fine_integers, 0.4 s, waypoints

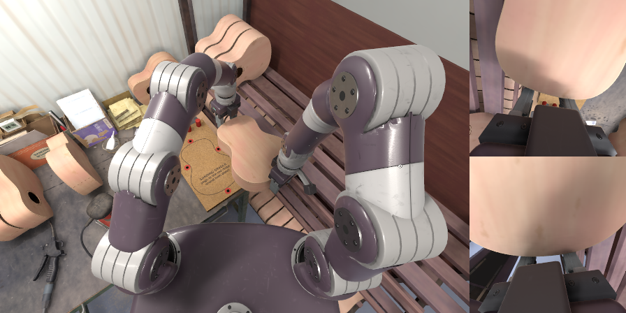R 308 -142 1001, -1 1 -100, 67 -74 -1, 50. L 555 42 1007, 1 0 -100, -67 74 0, 50. Base. Camera 13 -1 1657, 52 1 -86, 2 -100 0
30753,-14196,100136,-29219,-11289,34,4991,55461,4206,100718,-11253,29260,-7,4990,0,0,0

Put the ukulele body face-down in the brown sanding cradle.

31219,-13691,100410,-29136,-11630,-161,4962,54869,3970,100701,-11559,29188,-9,4962,39,-64,-12
